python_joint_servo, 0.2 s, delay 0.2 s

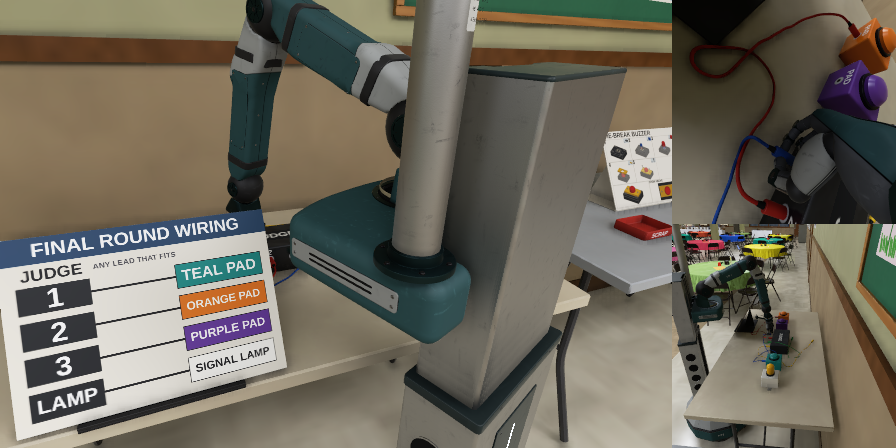R joints -6 58 111 -1 -53, 489 28 31, -14 -50 -86, 52 70 -49, 2, tips 19 34 106, 21 57 107, 7 45 62. Torso joints 738. Base. Camera -287 526 583, 64 -65 -41, -70 -71 4
arm.servo_j([-0.106, 1.015, 1.932, -0.010, -0.921])
arm.gripper.move(0.002)
arm.move_thumb(0.019, 0.034, 0.106)
arm.move_index(0.021, 0.057, 0.107)
arm.move_middle(0.007, 0.045, 0.062)
torso.move(0.738)
base.move(0.000, 0.000, 0.000)

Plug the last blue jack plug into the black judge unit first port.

arm.servo_j([-0.103, 1.017, 1.925, -0.005, -0.923])
arm.gripper.move(0.000)
arm.move_thumb(0.020, 0.043, 0.102)
arm.move_index(0.020, 0.048, 0.102)
arm.move_middle(0.007, 0.044, 0.063)
